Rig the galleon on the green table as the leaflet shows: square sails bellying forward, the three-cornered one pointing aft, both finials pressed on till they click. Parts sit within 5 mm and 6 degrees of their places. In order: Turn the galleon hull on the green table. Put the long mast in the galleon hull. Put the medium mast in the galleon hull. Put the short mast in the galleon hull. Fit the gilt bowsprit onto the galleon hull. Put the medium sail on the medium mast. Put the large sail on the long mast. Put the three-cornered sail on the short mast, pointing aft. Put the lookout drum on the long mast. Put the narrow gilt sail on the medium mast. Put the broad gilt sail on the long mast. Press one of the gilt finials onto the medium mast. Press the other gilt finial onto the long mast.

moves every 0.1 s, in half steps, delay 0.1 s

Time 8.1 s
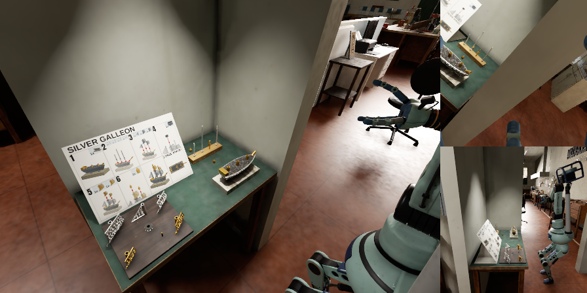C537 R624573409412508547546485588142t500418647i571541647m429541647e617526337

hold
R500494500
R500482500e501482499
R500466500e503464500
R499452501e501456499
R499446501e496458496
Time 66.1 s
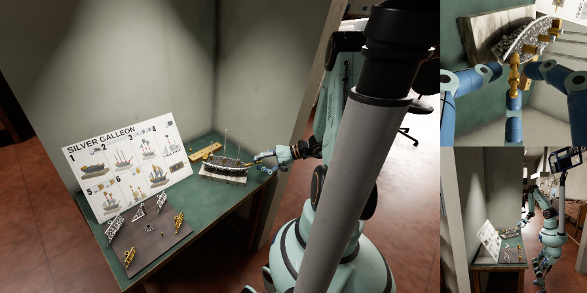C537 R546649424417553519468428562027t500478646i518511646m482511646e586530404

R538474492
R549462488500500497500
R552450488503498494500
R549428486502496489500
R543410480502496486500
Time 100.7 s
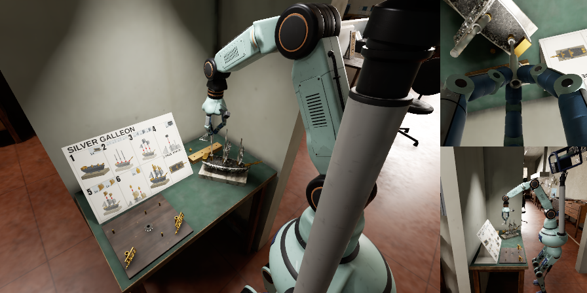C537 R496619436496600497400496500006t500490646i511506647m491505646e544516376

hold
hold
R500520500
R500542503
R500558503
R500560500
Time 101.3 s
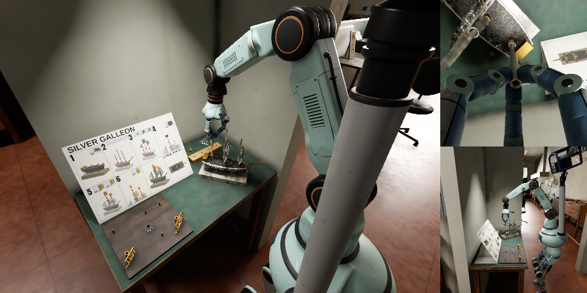C537 R496626437496600497400496500006t500490646i511506647m491505646e542518379

R500552500
R500538500
R500518500t501508496i488493492
hold
R500500500
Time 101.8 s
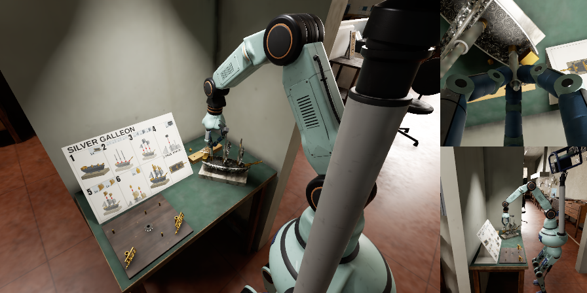C537 R496635436496600497400496500006t500490646i511506646m491505646e540521382

hold
Rt501506497i491495495m507497497
Rt500502499i497498499m502499499
Rt500499500i501500500m499500500
Rt500497500i503501500m497501500
Rt500495500i504502500m496502500
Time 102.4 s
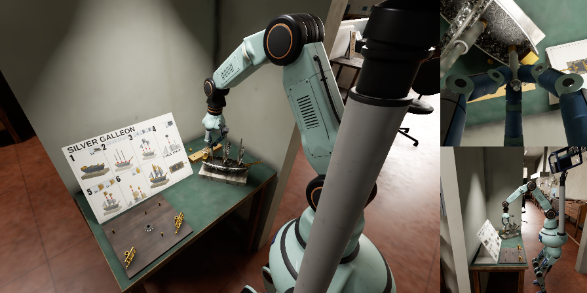C537 R496635437496600497400496500008t500489647i512507647m490506647e540521382

Rt500489500i508505500m492505500
Rt500491500i506504500
Ri503502500m495503500
hold
hold
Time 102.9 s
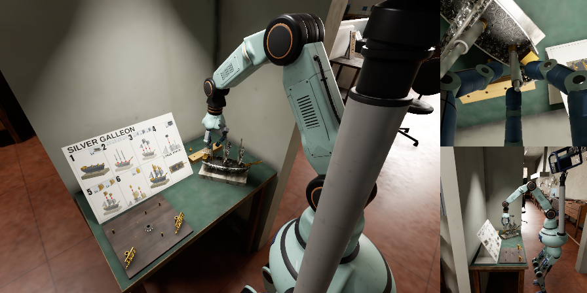C537 R496635437496600497400496500027t500478646i519511646m481511647e540521382

hold
R500498500
R500494500
R500476500
R500456500
R500442500
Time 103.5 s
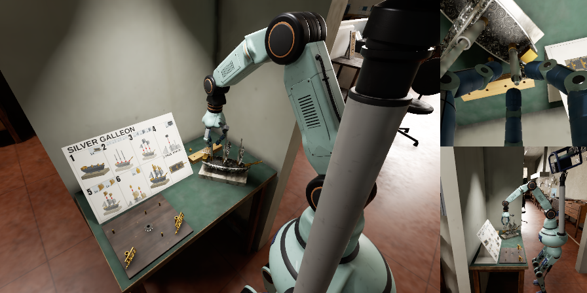C537 R496631436496600497400496500027t500478646i519511646m481511647e541520381

R501438499
R498440496
R491446489
R478460468500502500500
R464474445
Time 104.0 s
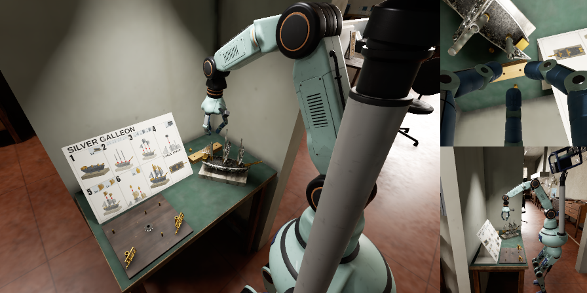C537 R494616435496600498400496500027t500478646i519511646m481511647e545515375

R451490424500502497500
R443504414
R442514416500502500500
R443520414500502500500
R445526416499502499500
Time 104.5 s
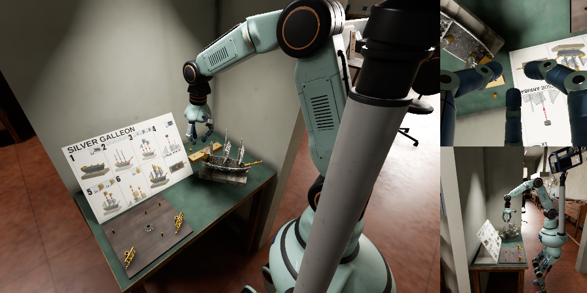C537 R480616414497600499400497502027t500478646i519511646m481511647e542512367

R445532416499502499500
R443534417500502500500
R445536418500502500500
R448540421500502500500
R448546421500502500500
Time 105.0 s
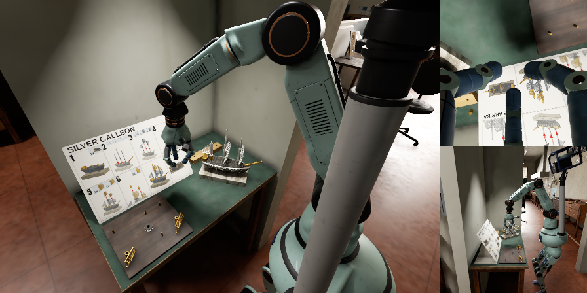C537 R465625392499600499400499504027t500478646i519511646m481511647e533515363

R449550422500502500500
R451552424
R451556427500502500500
R454562432
R457570435500502500500
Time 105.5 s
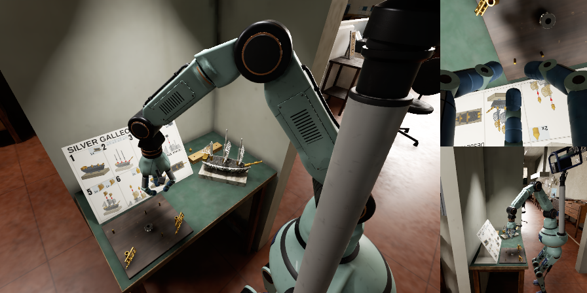C537 R451639371500600500400500506027t500478646i519511646m481511647e520522358

R463576440
R469582454
R478582468499502501500
R488568481
R496548493
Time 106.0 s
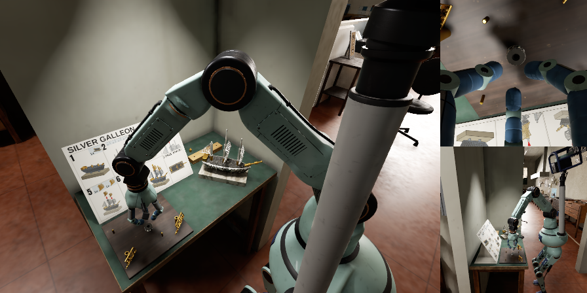C537 R442661359501600500400501508027t500478646i519511646m481511647e503537354

R500524500
R501508501
hold
hold
R499514501503500500500t500497500i503502500m497502500
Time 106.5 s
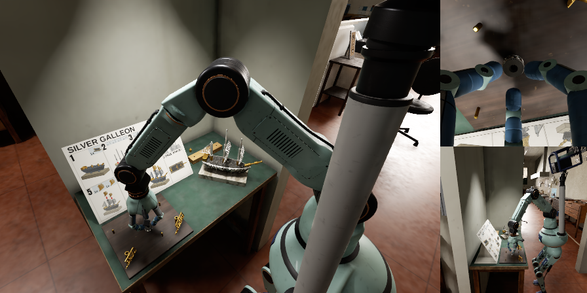C537 R442665358500600499400500507027t500478646i519511646m481511647e502539354

R499528501
R500530500
R500524500
R500514500
hold
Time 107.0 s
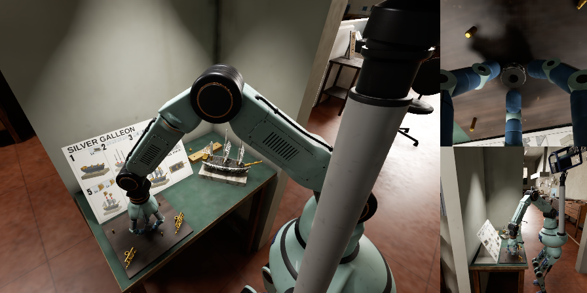C537 R442671359500600501400500507034t500475646i521512646m478512647e499543354

hold
Rt500505500i496498500m504497500
hold
Rt500505500i496498500m504497500
Rt500505500i496498500m505498500
Rt500505500i496498500m505498500
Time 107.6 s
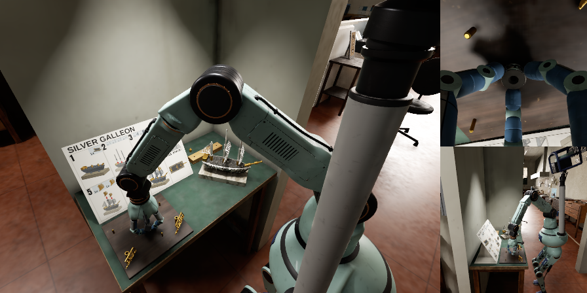C537 R442671359500600501400500507024t500481647i517510647m482510647e499543354

Rt500505500i496497500m505498500
Rt500502499i497498499m503498499
Rt500505497i493496496m507496496
Rt500508495i489494493m511493493
Ri489494494
R500496500
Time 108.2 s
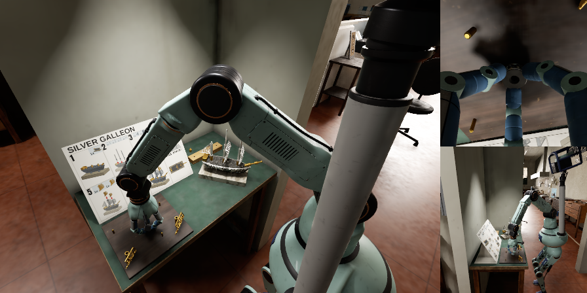C537 R442671359500600501400500507020t500483646i516509646m485509646e499543354

R501474501
R504448504
R512426514500498500500
R521410525
R530406536499498499500
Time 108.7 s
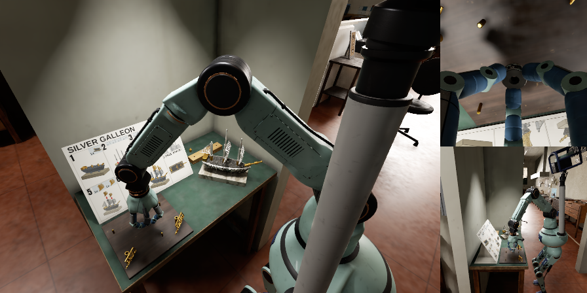C537 R443661360500600501400500507020t500483646i516509646m485509646e504536354

R538412544499498499500
R543418551500498500500
R549422556500498500500
R550426561500496497500
R553430563
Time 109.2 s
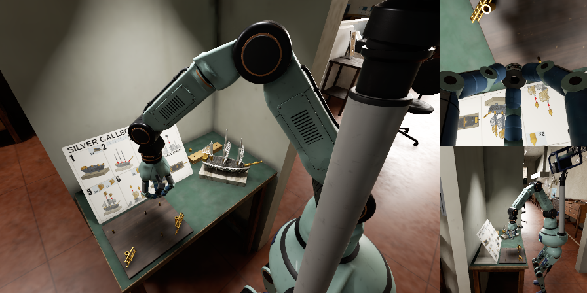C537 R454637372499600500400499505020t500483646i516509646m485508646e521521357

R556436566501498499500
R556438569500498500500
R558440570500496500500
R559444572
R560448573500496497500
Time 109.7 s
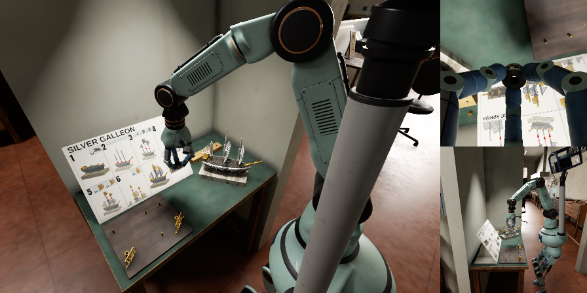C537 R471618392499600500400499501020t500483646i516509646m485508646e541511360

R562450574
R562454574501498499500
R563458576501496499500
R564460579
R565464580501498499500
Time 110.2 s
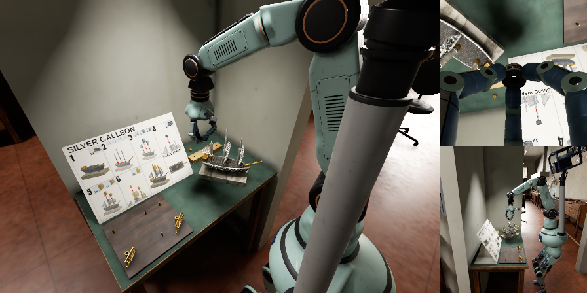C537 R486606410499600500400499499020t500483646i516509646m485508646e549508360

R566472581501496499500
R565482580
R558496570501498499500
R546510556
R528526534501498499500i490493495m510494495
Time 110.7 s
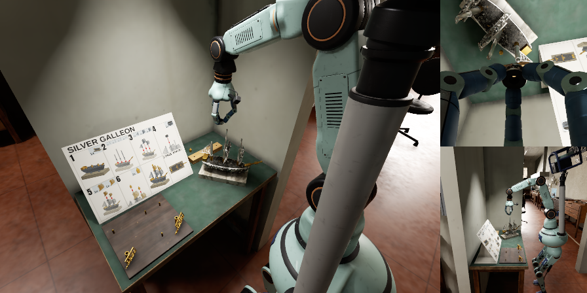C537 R504600430499600500400499496020t500483646i516509646m485508646e553508365

R512534514
R502522504
hold
R500500500
hold
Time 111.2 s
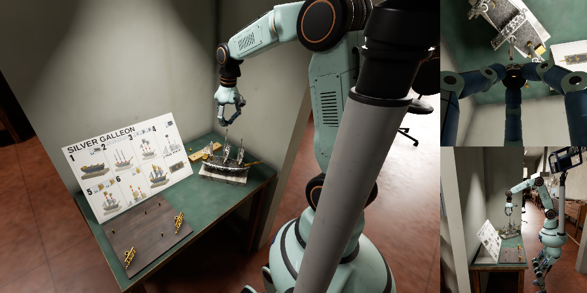C537 R508605435500600500400500495020t500483646i516509646m485508646e553509368

R501502499
R504506496497500500500
R508512494494500497500
R510514495494500497500
R506514497494500497500
R503512497
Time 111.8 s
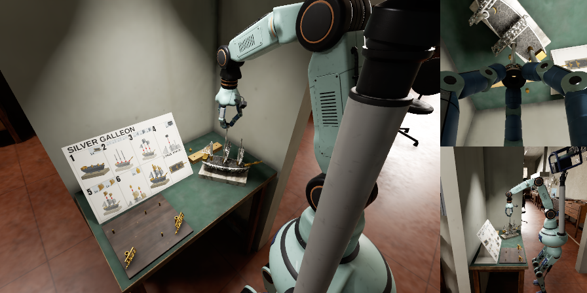C537 R510608434501600497400501495020t500483646i516509646m485508646e552510369

R501510499
R500510500
R500510500
R500506500
hold
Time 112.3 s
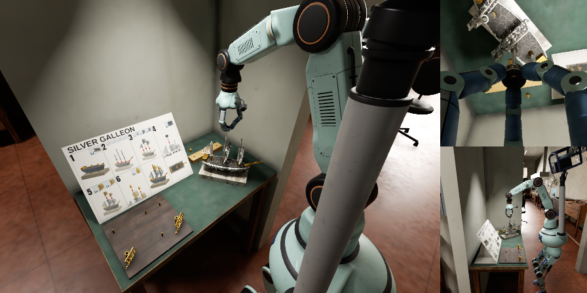C537 R510611433502600495400502495020t500483646i516509646m485508646e551510370

hold
R499514499
R496532499
R496546499
R499552499
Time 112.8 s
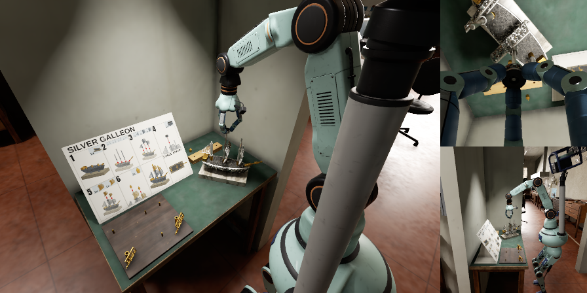C537 R510614433502600496400502495020t500483646i516509646m485508646e551511371

R500552500
R500548500
R500538500
R500528500
R500514500
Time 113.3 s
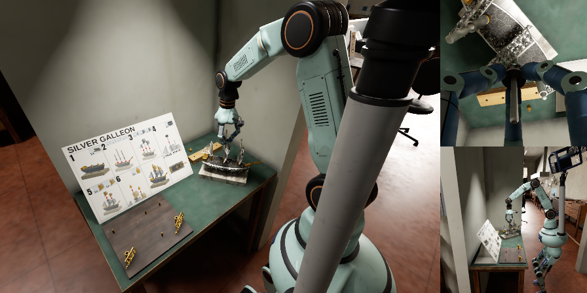C537 R509627433502600495400502495020t500483646i516509646m485508646e547515376

hold
hold
Rt500506498i492496497m507495497
Rt500502499i497499499m502498499
Rt500499500i501500500m499501500
